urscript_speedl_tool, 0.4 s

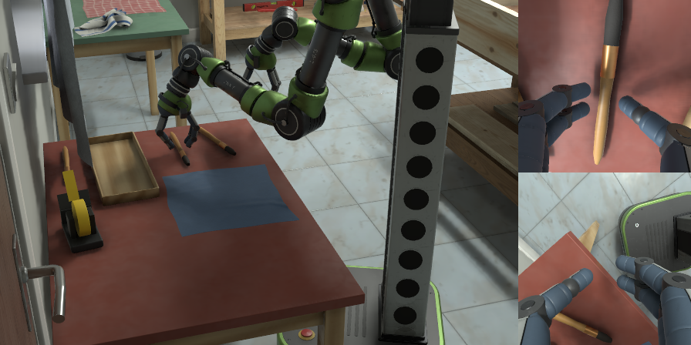R -4 800 2024, 0 100 0, 95 0 -30, 24, tips 0 -21 145, 12 20 147, -12 20 147. L -230 860 1844, 5 100 2, -95 5 -32, 30, tips 0 24 145, 12 -23 147, -12 -23 147. Base. Camera 1650, -1 46 89, 100 1 0

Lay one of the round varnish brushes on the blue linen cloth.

speedl(in_tool([0.000, 0.000, 0.000, 0.00, 0.00, 0.00]), a=5) # right
rq_move(207) # right
set_thumb([0.000, 0.000, 0.000]) # right
set_index([0.000, 0.000, 0.000]) # right
set_middle([0.000, 0.000, 0.000]) # right
speedl(in_tool([-0.002, 0.000, 0.013, 0.00, 0.00, 0.00]), a=5) # left
rq_move(195) # left
set_thumb([0.000, 0.000, 0.000]) # left
set_index([0.000, 0.000, 0.000]) # left
set_middle([0.000, 0.000, 0.000]) # left
set_base([0.000, 0.000, 0.000])
